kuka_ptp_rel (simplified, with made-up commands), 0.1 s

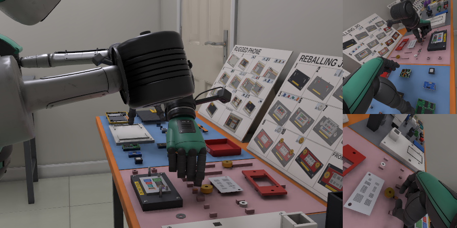R joints 120 -2 -106 75 97 -116 169, 513 8 19, 0 -3 -100, -10 -99 3, 6, tips 18 32 106, 18 61 108, 7 44 74, -10 40 66, -22 40 59. L joints 113 97 -90 111 132 -61 -44, 478 321 89, 0 -30 -96, -63 75 -23, 96, tips 15 12 123, 21 -106 124, 4 -106 125, -13 -107 122, -28 -104 102. Torso joints 97. Base. Camera 276 -734 335, 24 95 -21, 97 -25 0

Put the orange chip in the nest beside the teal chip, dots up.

R: PTP_REL {A1 -0.26, A2 -0.11, A3 -0.14, A4 -0.22, A5 -0.19, A6 0.17, A7 -0.07}
R: GRIP(5.3)
L: PTP_REL {A1 -0.02, A2 -0.06, A3 -0.01, A4 -0.05, A5 0.00, A6 0.01, A7 0.00}
